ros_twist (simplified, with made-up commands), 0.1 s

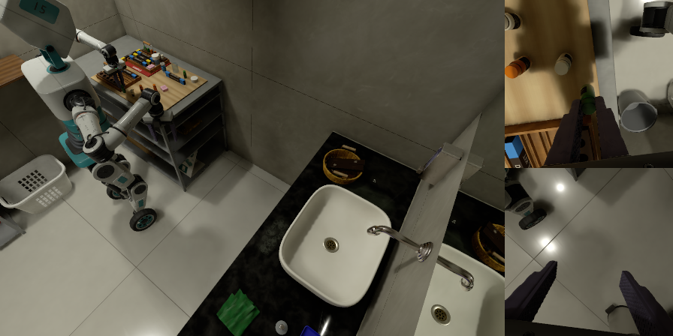R 278 -470 1033, 0 0 -100, 74 -67 0, 87. L 355 253 925, -3 17 -98, -98 -18 0, 18. Base. Camera -34 -1420 2007, 42 43 -80, 73 -68 1

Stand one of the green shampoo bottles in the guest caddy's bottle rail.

right_twist: {linear: {x: 0.000, y: 0.000, z: 0.000}, angular: {x: 0.00, y: 0.00, z: 0.00}}
right_gripper: {position: 0.086}
left_twist: {linear: {x: 0.023, y: 0.221, z: 0.110}, angular: {x: 0.00, y: 0.00, z: 0.00}}
left_gripper: {position: 0.016}
cmd_vel: {linear: {x: 0.000, y: 0.000}, angular: {z: 0.00}}
